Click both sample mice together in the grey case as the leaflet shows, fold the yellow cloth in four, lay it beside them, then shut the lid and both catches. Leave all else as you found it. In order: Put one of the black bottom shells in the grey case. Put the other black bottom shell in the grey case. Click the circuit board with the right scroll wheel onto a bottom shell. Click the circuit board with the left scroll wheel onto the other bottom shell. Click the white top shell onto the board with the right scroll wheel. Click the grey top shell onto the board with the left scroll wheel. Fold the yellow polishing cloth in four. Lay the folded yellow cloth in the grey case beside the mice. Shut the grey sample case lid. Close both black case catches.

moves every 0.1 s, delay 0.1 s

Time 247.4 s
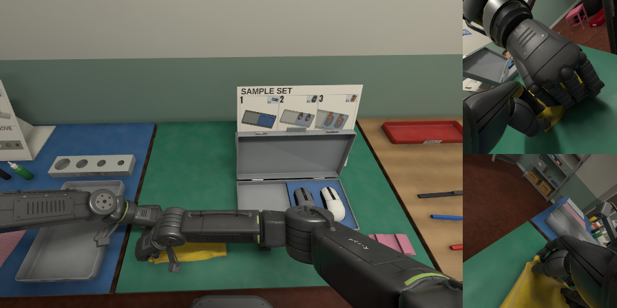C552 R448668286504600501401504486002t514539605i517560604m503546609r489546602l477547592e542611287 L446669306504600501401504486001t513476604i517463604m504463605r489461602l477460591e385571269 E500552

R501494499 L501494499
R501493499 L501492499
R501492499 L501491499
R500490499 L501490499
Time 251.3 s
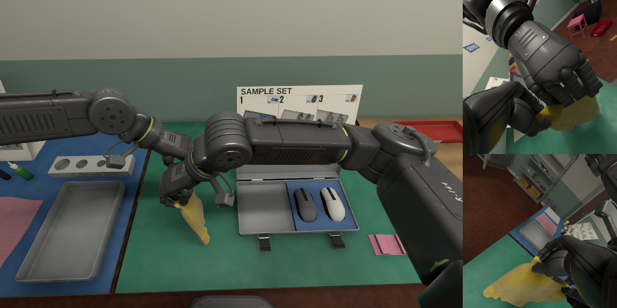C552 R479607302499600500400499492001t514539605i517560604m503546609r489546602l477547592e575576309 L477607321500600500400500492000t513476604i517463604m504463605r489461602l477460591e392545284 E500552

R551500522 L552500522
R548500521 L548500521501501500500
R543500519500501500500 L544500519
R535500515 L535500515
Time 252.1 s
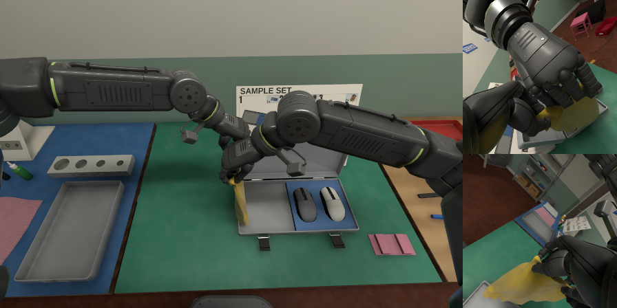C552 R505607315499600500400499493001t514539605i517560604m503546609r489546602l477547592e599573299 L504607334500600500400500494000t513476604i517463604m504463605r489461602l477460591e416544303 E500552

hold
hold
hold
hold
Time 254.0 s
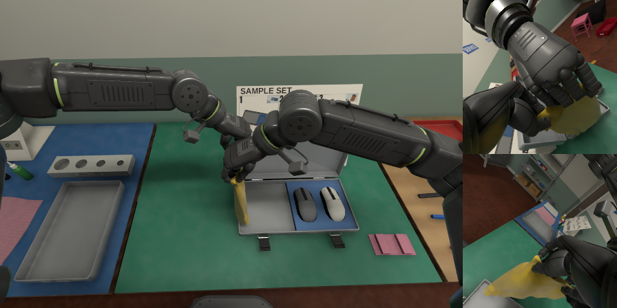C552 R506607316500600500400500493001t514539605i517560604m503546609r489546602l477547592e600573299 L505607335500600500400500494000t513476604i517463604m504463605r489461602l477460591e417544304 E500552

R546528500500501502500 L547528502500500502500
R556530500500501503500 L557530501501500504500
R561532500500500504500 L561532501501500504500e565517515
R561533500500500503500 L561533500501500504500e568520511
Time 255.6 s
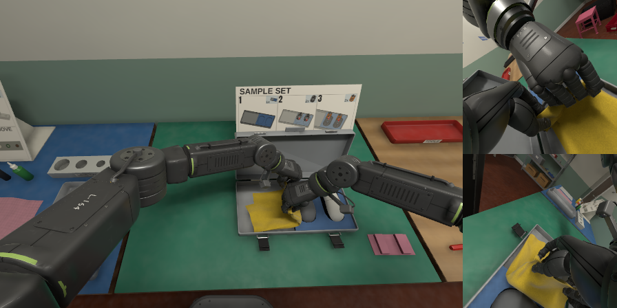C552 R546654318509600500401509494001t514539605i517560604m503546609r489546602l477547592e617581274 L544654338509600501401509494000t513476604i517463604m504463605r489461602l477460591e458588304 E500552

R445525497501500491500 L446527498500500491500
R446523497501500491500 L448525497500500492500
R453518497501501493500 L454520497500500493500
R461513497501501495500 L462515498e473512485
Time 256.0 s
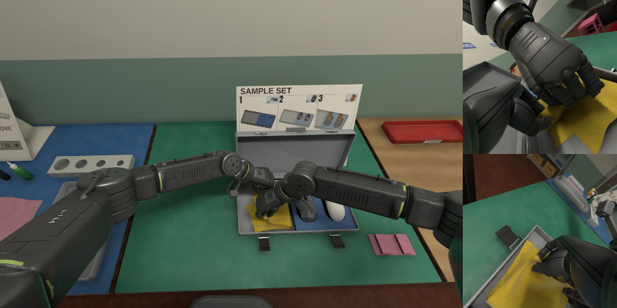C552 R529663317520598500402520493001t515539605i517560604m503546609r489546602l477547592e605590284 L527663337519598502402519494000t513475604i517462604m504463605r489461602l477460591e441597297 E500552

R475507497 L476508498500500497500e484506492
L489504499
hold
hold
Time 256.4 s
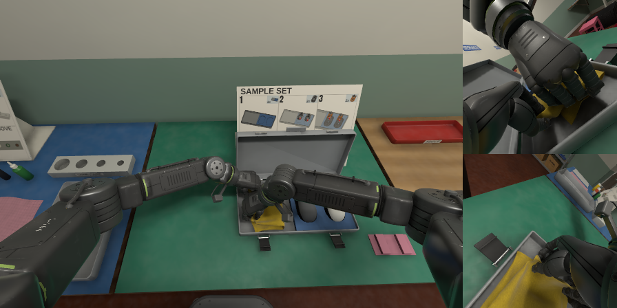C552 R521666316523597501403523494001t515539605i517560604m503546609r489546602l477547592e597595289 L520666336523597502403523494000t513476604i517462604m504463605r489461602l477460591e434600293 E500552

hold
R500499497500497500500 L498498497500497501500
R501498494500494500500 L497498494500494500500
R502498492500491500500 L496498492500491500500
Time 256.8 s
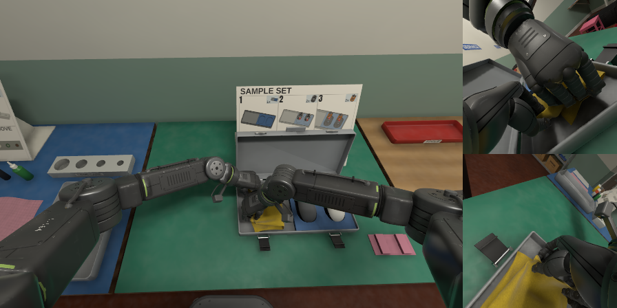C552 R521666316523597501403523493001t515539605i517560604m503546609r489546602l477547592e597595289 L520666336522597502403522492000t513476604i517462604m504463605r489461602l477460591e434600293 E500552

R503499490500490500500 L496499490500490500500
R504500491500490500500 L496499490500490500500
R504500492500491500500 L497500491500491500500
R503500495500494500500 L498500493
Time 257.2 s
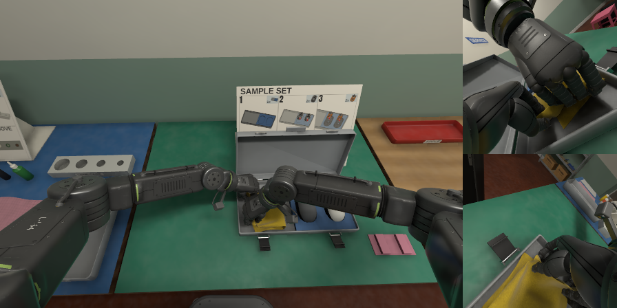C552 R522666313522597504404523481001t515540605i517560604m503546609r489546602l477547592e598594289 L519666333522597505404522481000t513476604i517462604m504463605r489461602l477460591e429598293 E500552

R501500497
hold
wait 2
Rt499511495m501490495r500501500l500502500 L499499499t501488497i500505498m499501499r500498500l499498501
R499500499t498498499i500500501m500500497r500507500l499507500 Lt500496499i501494501m499491501r499490501l498491502
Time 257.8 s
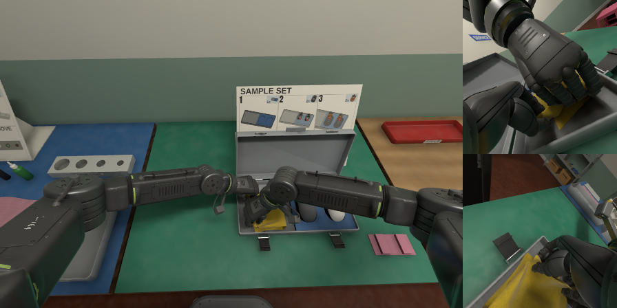C552 R523666313522597505405523477001t515540604i517560604m503546609r489546602l477547592e598594288 L518666332522597505405522478000t513476604i517462604m504463605r489461602l477460591e428598293 E500552

R498500498t498483501i500501501m500510497r500510500l500510500 L498499499t499504500i501482503m499483501r499482501l499482501
Rt498478500i500502501m500514498r500514500l500512500 Lt499508500i501477501m500479501r500482500l500481500
Rt498477500m501515498l500509500 L498499498t499510501i500477500m500486500
R498499499t499488499m500509499r500507500l501507500 Lt500506501i499487498m500490500r501492499l501493499
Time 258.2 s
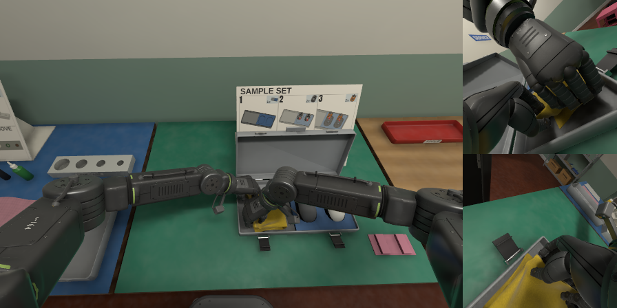C552 R522666312522597505405523478016t513528605i517561605m503553606r489555602l476556592e598594288 L518666332522597505405522478016t513477604i518450607m503448606r488446603l475445593e427598293 E500552

R497499499t500496500m500503499 L498499498i499495499l501495499
R496499499 L497499498
R495499498l500501500 L496499498
R494499498 L496498498
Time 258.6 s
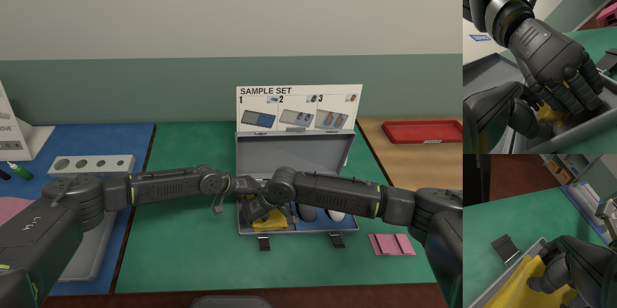C552 R522666312522597505405523478032t512517605i517562605m503562605r489562602l477563592e597594289 L517666332522597505405522478033t513483605i517438605m503438606r489439602l476437592e427597293 E500552

R493497497 L496496497e496496501
R493496497 L495494497e494494502
R493492498 L494491497
R494487498 L494486498
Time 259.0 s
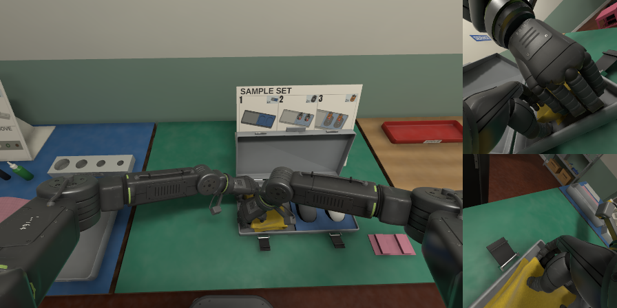C552 R520665312522597505405523478032t513517605i517562605m503562605r489562602l477563592e596595289 L516665331522597505405522478032t513483605i517438605m503438606r489439602l477436591e425596293 E500552

R495476499 L496477498
R498465499e506484507 L498466498
R503451500 L502452499
R507445500 L506445500
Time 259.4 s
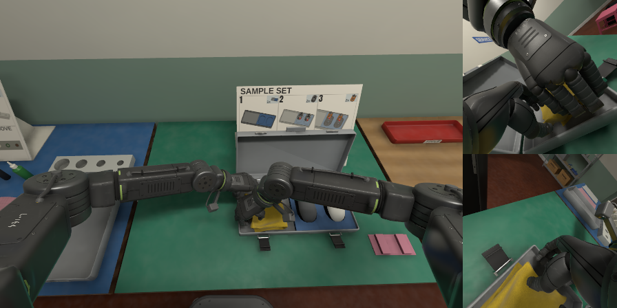C552 R518658311522597505405523478032t513517605i517562605m503562605r489562602l477563592e597592291 L514658331522597505405522478032t513483605i517438605m503438606r489439602l477436591e421593294 E500552

R507459500 L506458500
R504478499 L503477499
L501493498
L500498499500500499500
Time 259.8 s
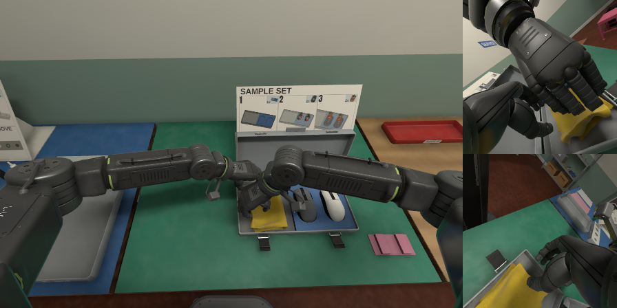C552 R520644312522597505405522478032t513517605i517562605m503562605r489562602l477563592e600586292 L516644332521598506405522478032t513483605i517438605m503438606r489439602l477436591e418587296 E500552

hold
hold
hold
hold
R499500499
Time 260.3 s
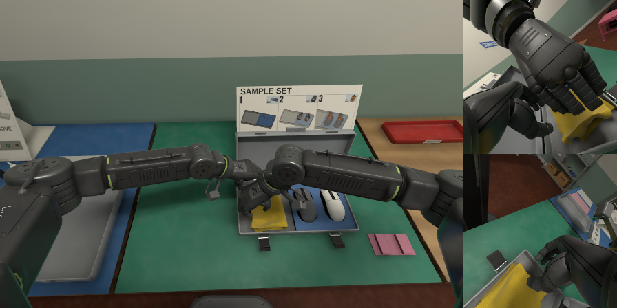C552 R520643312522597505405523478032t513517605i517562605m503562605r489562602l477563592e601585292 L516643331522597505405523478032t513483605i517438605m503438606r489439602l477436591e418587296 E500552

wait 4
Rt500497500i500504501m500496498r500499500
Rt500489501i499513501m501486489r501489494l501495499
R499499500t500479500i497522500m501476473r502475479l504479491
Rt500476499i496523498m502480465r502473462l505470475
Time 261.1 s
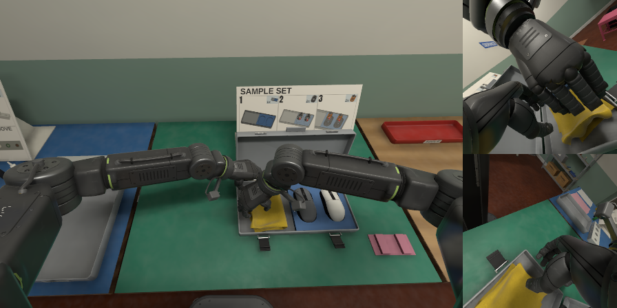C552 R520644312522597505405523478037t513511605i517569607m504553599r490556599l478561592e600585292 L516643331522597505405523478032t513483605i517438605m503438606r489439602l477436591e418587296 E500552

Rt500482498i496515497m501489469r502484464l504476464
Rt500490498m501498486r502495476l502489468
Rm500499494r500500491l501499482
Rm500500497r500500495
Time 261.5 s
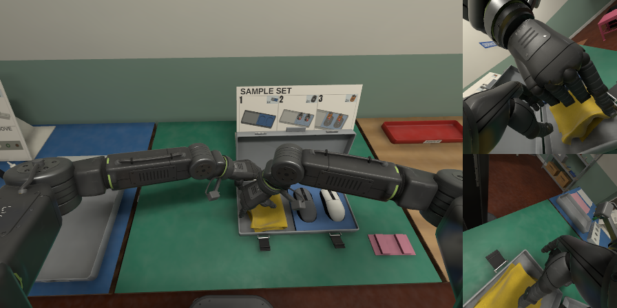C552 R520643312522597505405523478060t513490603i513588604m505537565r492533560l482532555e600585292 L516643331522597505405523478032t513483605i517438605m503438606r489439602l477436591e418587296 E500552

Rt500503501i500497501r500500496l500500497 L499498498
Rt500504501i500495501 L494490498500499501500
R501498499t500504501l500500499 L487480497500497501500
R503490503500500501500t500504501 L475470496500496501500
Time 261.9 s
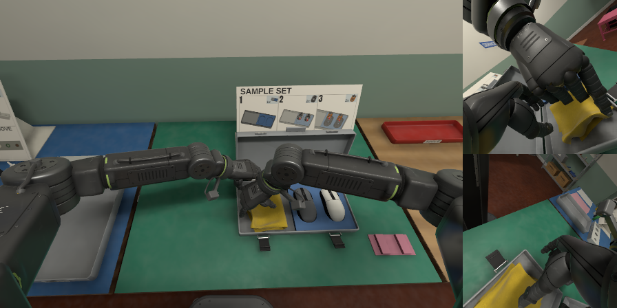C552 R520643312522597505405523478056t513492604i513585605m505537563r492533556l482532550e600585292 L515642331522597506405522477032t513483605i517438605m503438606r489439602l477436591e418587296 E500552

R506480510500501502500t500507501i500494501m500500499 L464464494500495501500
R512472522500502503500t500502500i500499500m500499500 L453462493500495501500
R518467532499504504500m500499500 L447462493499494502500e455469479
R524466541499504505500i500503500m500500501 L444463492499494502500
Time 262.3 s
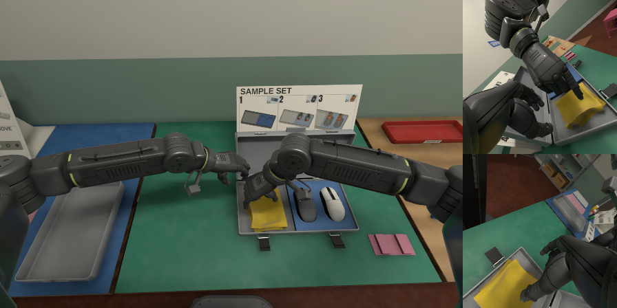C552 R522637317520598504404520479048t513498605i513581606m505536562r492533556l482533550e602583292 L502630329520598507407522471032t513483605i517438605m503438606r489439602l477436591e407581291 E500552

R527466546499504506500 L443464492499494502500
R529468549499504506500 L443465492499494502500
R529469551500505506500i500499500 L442467492498494502500
R530471551500505505500e498481510 L441467492498494502500
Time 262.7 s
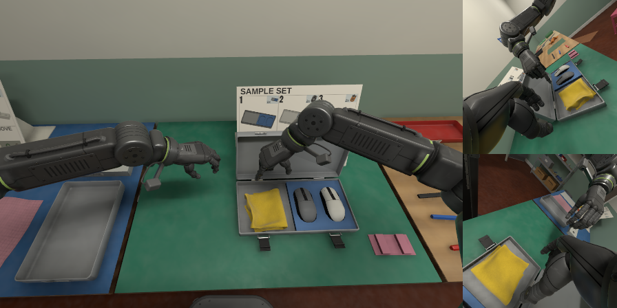C552 R531625333513599502402513483051t513496604i513584606m505537563r492533556l482533550e605577293 L482617327517598508409519464032t513483605i517438605m503438606r489439602l477436591e391570280 E500552

R530471552500505505500e495477513 L441468492498494502500
R530472552500505505500e492472516 L441468492499494502500
R530473551500504505500e488470518 L442469492499494502500
R528476547500504505500e485471519 L448473493499495501500
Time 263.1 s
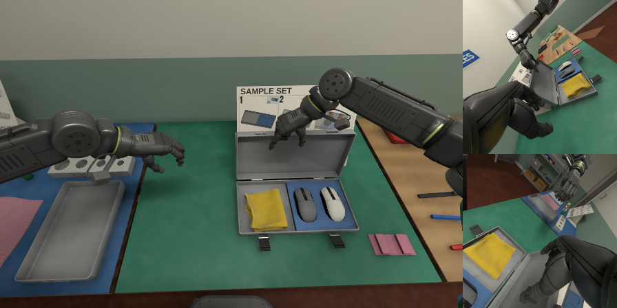C552 R541616352506600500401506489051t513496604i513583605m505537563r492533556l482533550e604570296 L462606324515599508411517457032t513483605i517438605m503438606r489439602l477436591e380561264 E500552

R525478542501504504500e483475518 L458478494499496501500
R519483534501503503500e482479516 L474486496
R515488525501502502500 L487493498
R509493514
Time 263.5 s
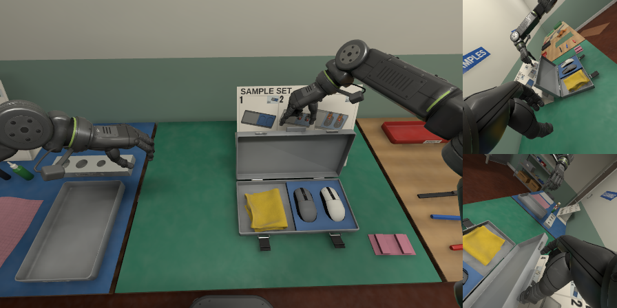C552 R548609367501600499400501493051t513496604i513583605m505537563r492533556l482533550e599561302 L449600322514599508413516453032t513483605i517438605m503438606r489439602l477436591e376556251 E500552

hold
hold
L501499498
hold
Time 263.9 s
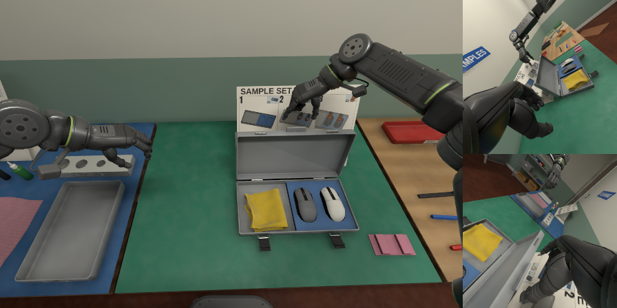C552 R550607369500600500400500494051t513496604i513583605m505537563r492533556l482533550e597559304 L448599322513599508413515453032t513483605i517438605m503438606r489439602l477436591e376556250 E500552

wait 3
L501499499
hold
hold
R501508498
R502517498
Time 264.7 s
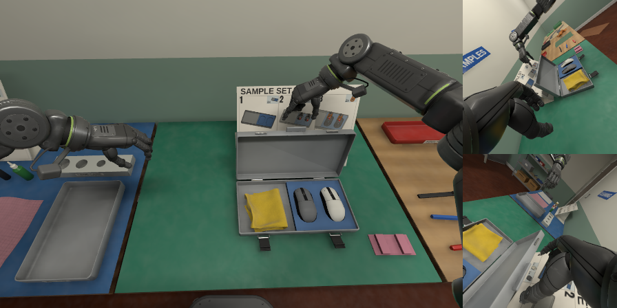C552 R550608369500600500400500494051t513496604i513583605m505537563r492533556l482533550e597559304 L448599322513599508413515453032t513483605i517438605m503438606r489439602l477436591e376556250 E500552

R502524498
R502524498
R501519499
R500514499
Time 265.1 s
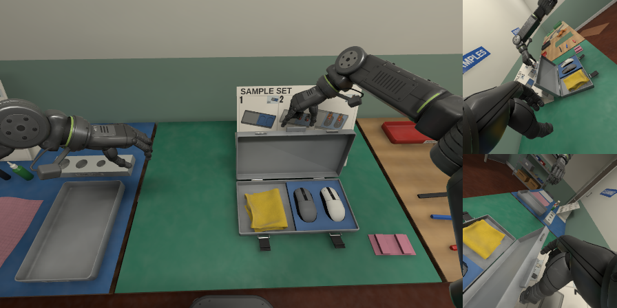C552 R550615369500600500400500494051t513496604i513583605m505537563r492533556l482533550e596562304 L448599322513599508413515453032t513483605i517438605m503438606r489439602l477436591e376556250 E500552

R500507499
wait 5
R501499498
hold
hold
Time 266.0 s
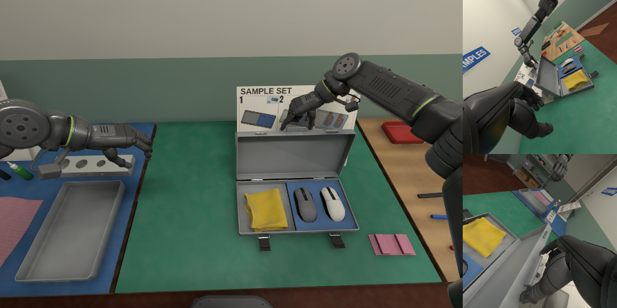C552 R550618369500600500400500494051t513496604i513583605m505537563r492533556l482533550e595564304 L448599322513599508413515453032t513483605i517438605m503438606r489439602l477436591e376556250 E500552

hold
Rt500505500i500495500
hold
Rt500505500
Rt500505500i500496500
Rt500505500i500496500
Rt500505500i500496500
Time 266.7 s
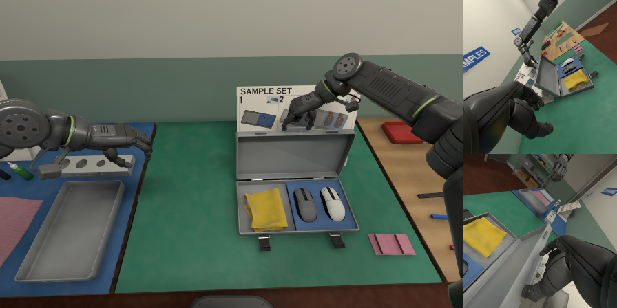C552 R550618369500600500400500494041t513502605i513576606m505537563r492533556l482533550e596564304 L448599322513599508413515453032t513483605i517438605m503438606r489439602l477436591e376556250 E500552

Rt500504500i500496500
Rt500501500i500499500m500500499
Rt500506500i500495500m500500498r500501499l500500499
Rt500510500i500490500m500500497r500500497l500500498
Rt501512500i501488500l501500498
Rt501513500i501487500m500500497l501500498
R501498496m500500497r500500498l501500498
R501497492r500500498
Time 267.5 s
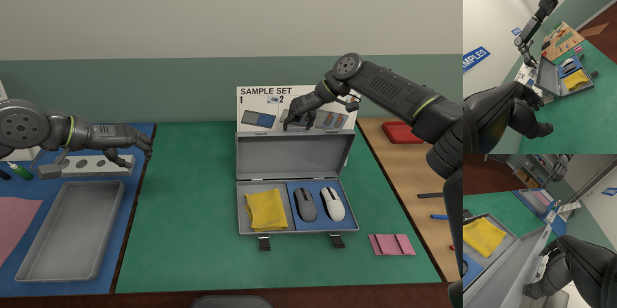C552 R550618369500600500400500494037t513505605i513573605m505537560r492533553l483533548e596564304 L448599322513599508413515453032t513483605i517438605m503438606r489439602l477436591e376556250 E500552

R501495483m500500497r500500498l500500498
R501492473r499500498l500500498e523495484
R502492462e531491477
R502493452m500500498r500500498l500500498
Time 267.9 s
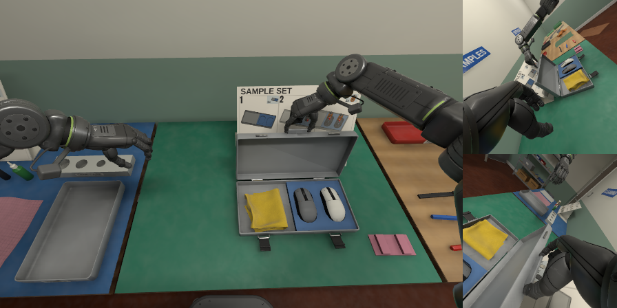C552 R551617365500600500400500494037t513505605i513573606m505537556r492533551l483533546e601563300 L448599322513599508413515453032t513483605i517438605m503438606r489439602l477436591e376556250 E500552

R503497445
R503502441
R503508441m500501498r500501499l500501499
R502513442499500501500
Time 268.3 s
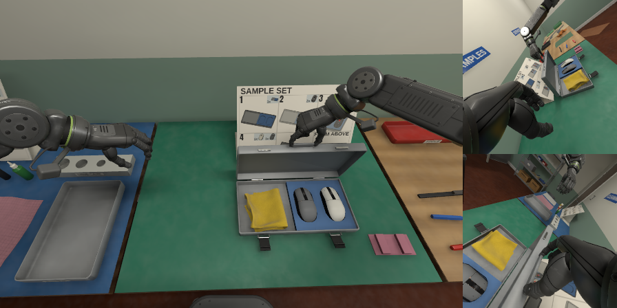C552 R552615348501600501400501494037t513505605i513573606m505537554r492533549l482533544e614561290 L448599322513599508413516453032t513483605i517438605m503438606r489439602l477436591e376556251 E500552

R502519445
R502525447e518502469
R502530449t500513499r499501499l500501499e515503471
R502535452e512503475
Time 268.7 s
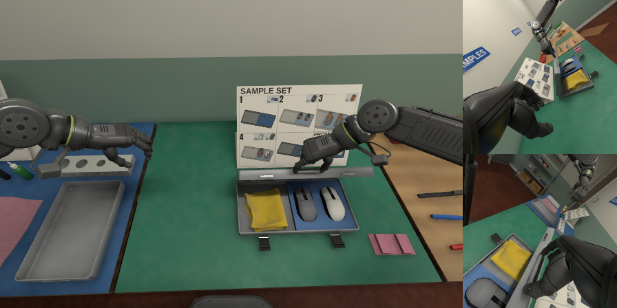C552 R553621329500600501400500494037t513506605i513573606m505538553r492534548l482534543e622562277 L448599322513599508413515453032t513483605i517438605m503438606r489439602l477436591e376556251 E500552

R502540456
R502544461
R501545467r500501499
R501544473
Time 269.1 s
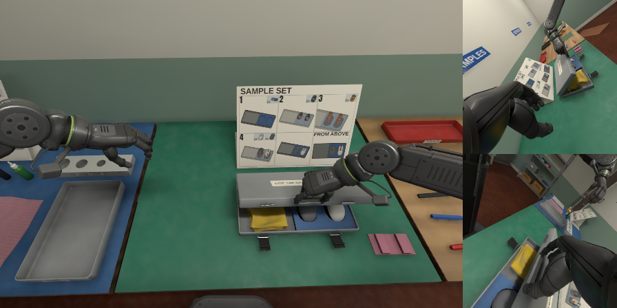C552 R554634314500600500400500494037t513506605i513573606m505538553r491535547l482535543e626564270 L448599322513599508413515453032t513483605i517438605m503438606r489439602l477436591e376556251 E500552

R501539479
R501531485
R500523490
R500518493
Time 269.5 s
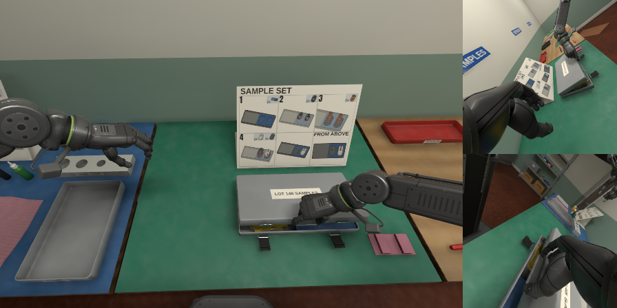C552 R554648306500600500400500494037t513506605i513573606m505538553r491536547l482535542e626568268 L448599322513599508413515453032t513483605i517438605m503438606r489439602l477436591e376556251 E500552

R500514495
R500511496
R500508497 L500500499
R500507497
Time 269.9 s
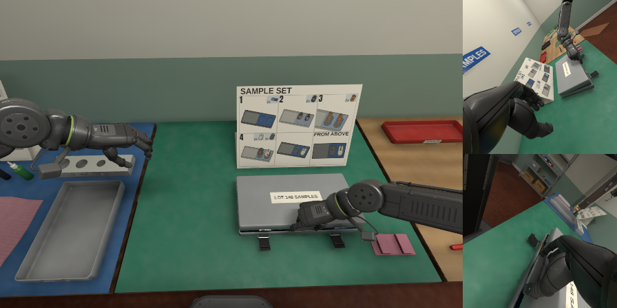C552 R554654304500600500400500494037t513506605i513573606m505538553r491536547l482535542e625570268 L448599322513599508413515453032t513483605i517438605m503438606r489439602l477436591e376556251 E500552

R500506498
R500505498
R500504498
R500504498
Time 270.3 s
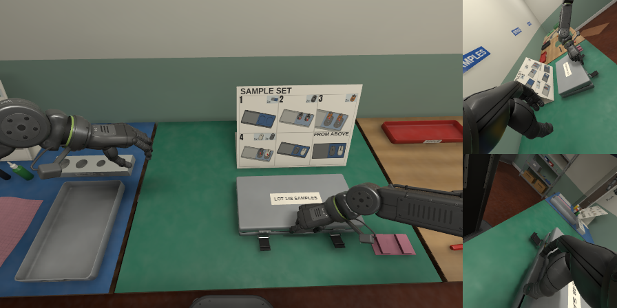C552 R554657303500600500400500494037t513506605i513573606m505538553r491536547l482535542e625571269 L448599322513599508413515453032t513483605i517438605m503438606r489439602l477436591e376556251 E500552

R500504499
R500503499
R500503499
R500503498
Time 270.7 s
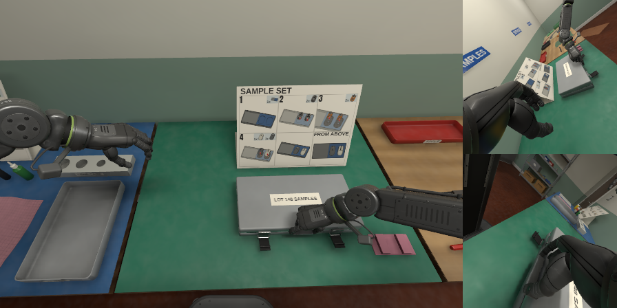C552 R554658303500600500400500494037t513506605i513573606m505538553r491536547l482535542e624572269 L448599322513599508413515453032t513483605i517438605m503438606r489439602l477436591e376556251 E500552

R500503498
hold
R500500499
hold
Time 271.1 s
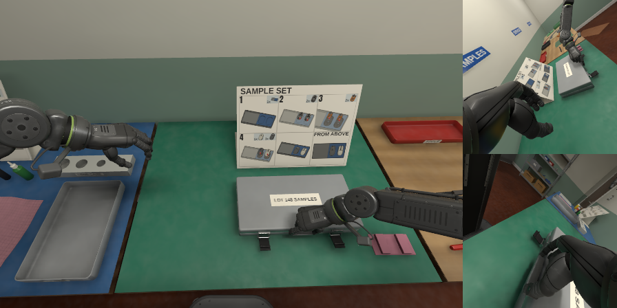C552 R554659303500600500400500494037t513506605i512573606m505538553r491536547l482535542e624573269 L448599322513599508413515453032t513483605i517438605m503438606r489439602l477436591e376556251 E500552

hold
Lt504498500i501497500
Lt523487498i501481499m500490502r500495501
Lt540469488i503462492m500471502r499479501l498492499
Lt541453474i504453483m500446490r497461495l494480495
Lt520446463i504460479m501446480r496451483l491468487
Lt496454466m501462479r497461480l493472485
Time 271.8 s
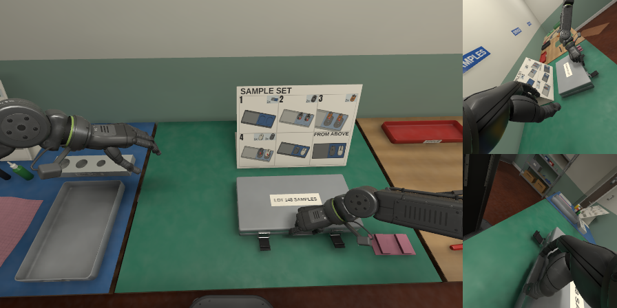C552 R554659303500600500400500494037t513506605i512573606m505538553r491536547l482535542e624573269 L448599322513599508413515453039t551459596i520404600m503410608r488419604l475428591e376556251 E500552

Lt488472478i501490491
Lt495490491i499500500m500496496
Lt497504504i494519515m499518513r500505504l499500499
Lt494518511i491546524m499558516r502537517l501515508
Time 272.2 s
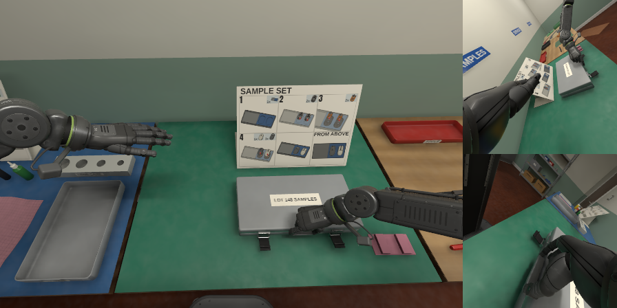C552 R554659303500600500400500494037t513506605i512573606m505538553r491536547l482535542e624573269 L448599322513599508413515453024t550414563i522382584m504373588r485381584l468401576e376556251 E500552

Lt484530511i494567519m501584490r505574503l508549508
Lt475538502i498560507m502571465r506576472l513564484
Lt476532495i500538498m503536462r504550458l511550469
Ll507521468
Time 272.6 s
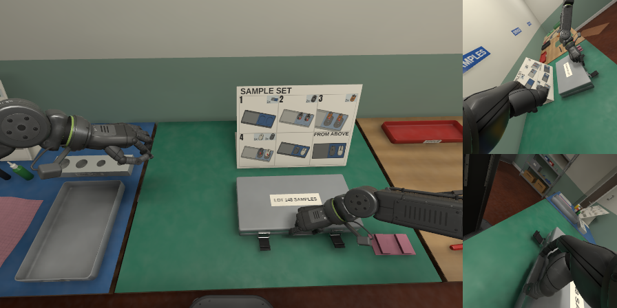C552 R554659303500600500400500494037t513506605i512573606m505538553r491536547l482535542e624573269 L448599322513599508413515453000t536440574i514443608m504455587r490450591l473446584e376556251 E500552

Lt490511498i501508498m500502493l504503485
Rt499512499 Lt496504498i500503499m500500495r500501495l501500495
Rt500506500i501493500 Lt498502499i500499500r500500496l501500496
R499499500t501500500i500499500 Lt499501499i500501500r500500497l500500497
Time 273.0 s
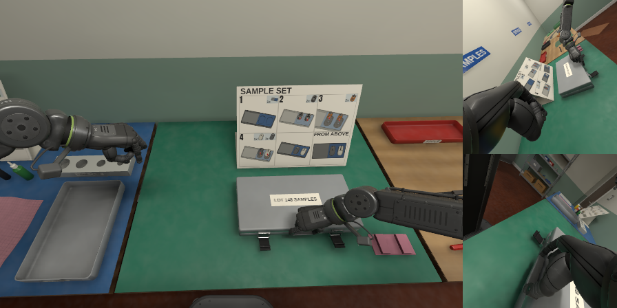C552 R554659303500600500400500494037t513506605i512573606m505538553r491536547l482535542e624573269 L448599322513599508413515453000t519462569i515460605m505464565r492466558l481468553e376556251 E500552

R499498500t500499500i500501500 Lt499501499
R499496500t500499500i500502500
R499491499t500499500i500503500 Li500501500
R499484499t500498500i500503500
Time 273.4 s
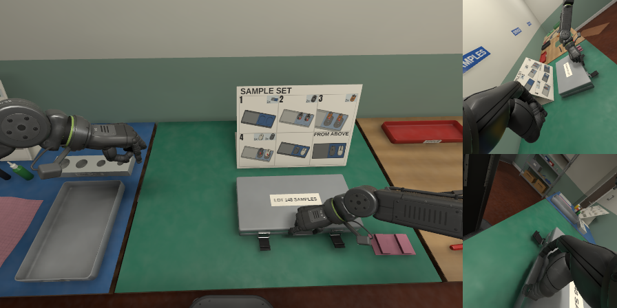C552 R554659303500600500400500494040t513503604i513575606m505538553r491536547l482535542e624573269 L448599322513599508413515453000t518463568i515460604m505463562r492466555l481468550e376556251 E500552

R500483499t500492500i500507500m500499503r500500502l500500501 Li500499500
Rm500500505r500499503l500499504
Rm500500505r500498506
Rm500500505l501499505
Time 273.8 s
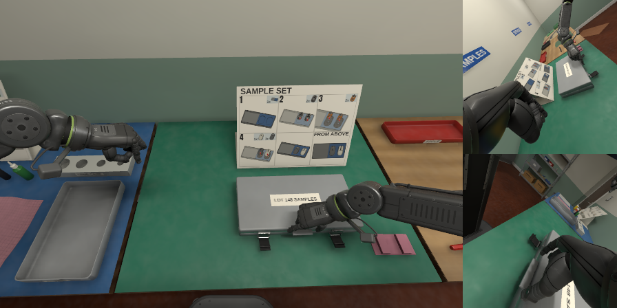C552 R554654303500600500400500494050t513497604i512582606m505537555r491535548l482534544e625571268 L448599322513599508413515453000t518463567i515461604m505463562r492466555l481468550e376556251 E500552

Rm500500504 Li500499501
Rm500499504r500500502l501499503
Rr500500502
Rt500501500i500501500l500500501 Li499499500
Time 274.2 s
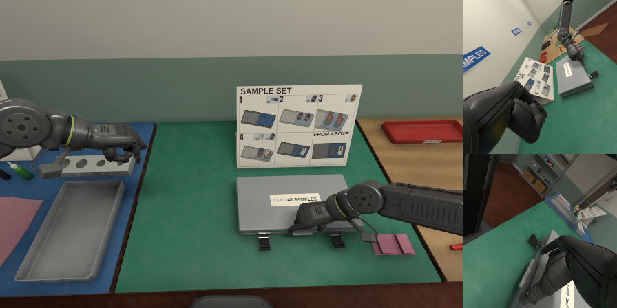C552 R554654303500600500400500494052t513495604i512583606m505537561r492534553l482533548e625571268 L448599322513599508413515453000t518463567i515461604m505463562r492466555l481468550e376556251 E500552

Rt514507501i501506498m500500506r500500502
R500499499t538530496i503517493m499509526r500499513l500500504
Rt549554482i507530483m498544543r497520540l497506525 Li500501500
Rt534571466i507529481m498581526r493563541l490533538
